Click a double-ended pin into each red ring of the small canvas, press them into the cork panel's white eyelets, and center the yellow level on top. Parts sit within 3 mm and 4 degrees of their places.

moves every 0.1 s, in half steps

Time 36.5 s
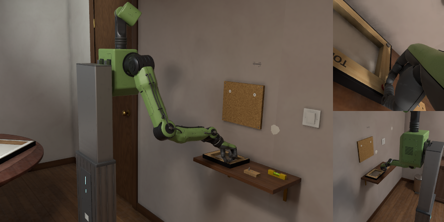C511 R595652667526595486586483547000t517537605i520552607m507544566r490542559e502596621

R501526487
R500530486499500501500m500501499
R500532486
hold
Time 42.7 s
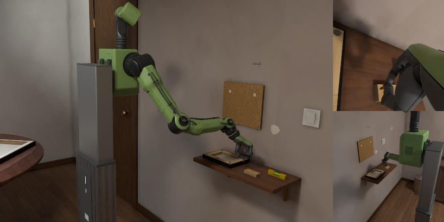C511 R608643656504598479599498512000t517537606i520553608m507544568r490541561e517589627

R416500597501462499500
R417500595501462499500
R416498597503462500500
R416496597504464499500
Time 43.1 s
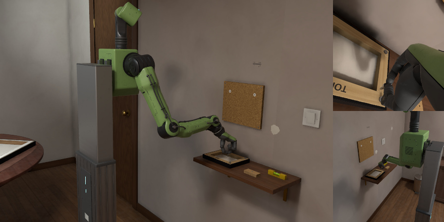C511 R590642676510598483592497539000t517537606i520553608m507544568r490541561e504596630

R416492597504464499500
R417488595503464497500
R422488591504464496500t502502498i500498499
R429494581504468496500
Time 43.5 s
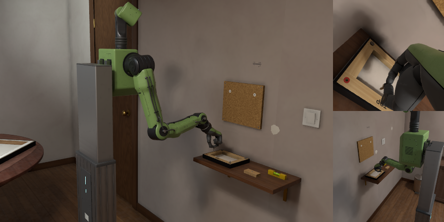C511 R574640696517598489578494562000t518537606i520553608m507544568r490541561e492601638

R450510557503478497500
R472528531503488497500
R487534513
R496528504501498501500
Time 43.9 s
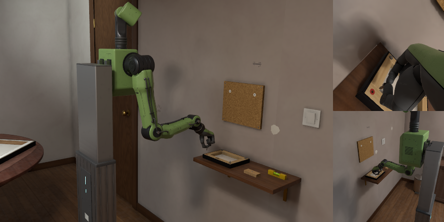C511 R567644704520598493571491570000t519537606i519553608m507544568r490541561e485603643

hold
R499504501
hold
R500500500
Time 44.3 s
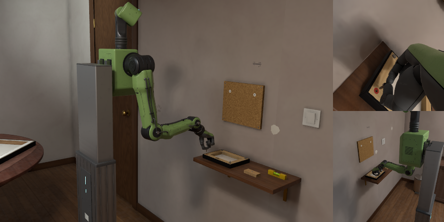C511 R566646704519598493570491570000t519537606i519553608m507544568r490541561e485603643

R500500500500498500500
R503504500499494493500
R501506501497488489500
R500508500494486486500
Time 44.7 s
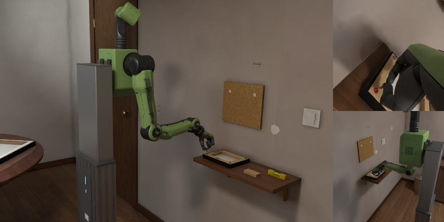C511 R567647704525596492566489575000t519537606i519553608m507544568r490541561e484603642

R499506499496486487500t499502500
R499504499497492492500
hold
hold
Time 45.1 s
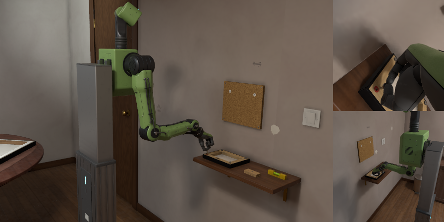C511 R567647704531595492561487578000t518537606i519553608m507544568r490541561e482603642

R499502501501502501500
R499504501503504503500
R499506501
R500508500
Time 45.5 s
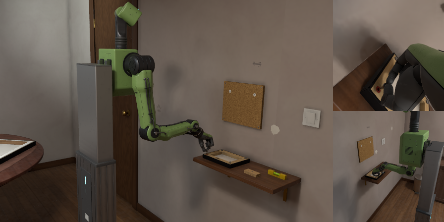C511 R567648704529595493563487577000t518537606i519553608m507544568r490541561e482603642

R500510500
R500512500
hold
hold
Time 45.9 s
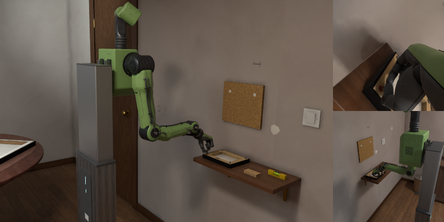C511 R567650704529595493563487577000t518537606i519553608m507544568r490541561e482603642

hold
R499502501497494494500
R497502503494488489500
R496500501493486487500
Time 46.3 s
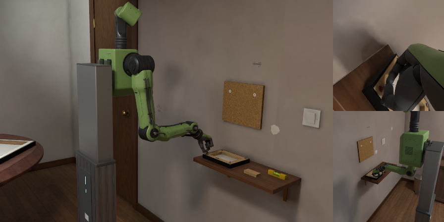C511 R566650704534594492558486580000t518537606i519553608m507544568r490541561e481603642

R496500501493486487500
R496502501493486487500
R496502501493486487500
R497504500
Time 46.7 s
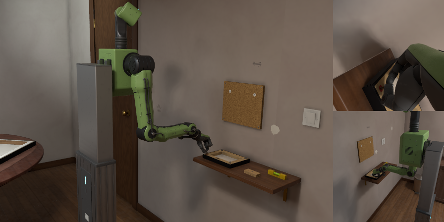C511 R566650704544590491548485586000t518537606i519553608m507544568r490541561e479604641

R500506500499498496500
R500506500
R500506500500500500500
hold
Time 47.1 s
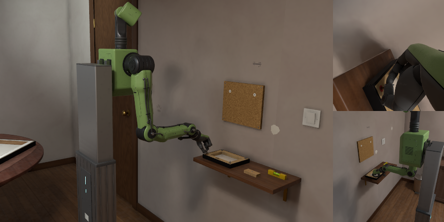C511 R566650705545589491548484587000t518537606i519553608m507544568r490541561e478604641

hold
R501508499
R500510497
R501512496
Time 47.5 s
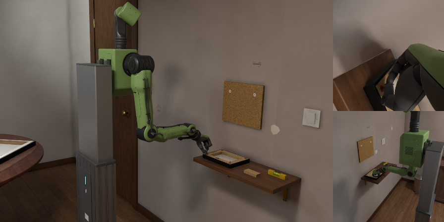C511 R566650705545589492548484586000t518537606i519553608m507544568r490541561e478604641

R501512496
R501512496
hold
hold
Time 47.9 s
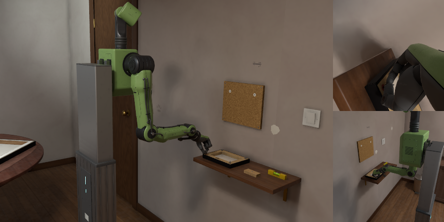C511 R566651704545589491548484586000t518537606i519553607m507544568r490541561e478604641

R501510496t500502499i500496498m500500499r500500499
R501514496t501503499m500501498r500500498
R503520494i501495498r500501498
R503524494m500501498r500501498
